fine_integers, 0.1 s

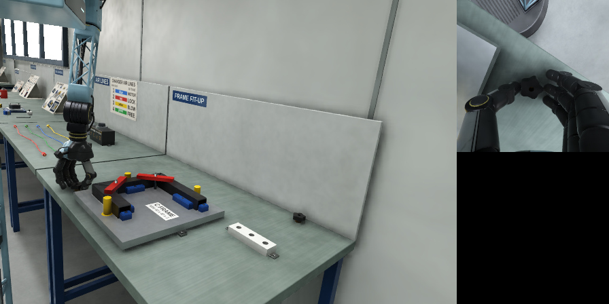R 116 432 27, -4 3 -100, -80 60 5, 45, tips 0 -36 176, 30 33 178, 0 33 178, -30 33 178. Camera 277 -772 481, 34 91 -24, 94 -32 10
11565,43238,2749,13894,-27898,-722,4548,0,-3599,17560,3034,3279,17794,0,3280,17800,-3034,3301,17808

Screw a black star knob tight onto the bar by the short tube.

11565,43244,2752,13894,-27898,-722,2369,0,-2895,17559,3034,2683,17795,0,2683,17801,-3034,2649,17810
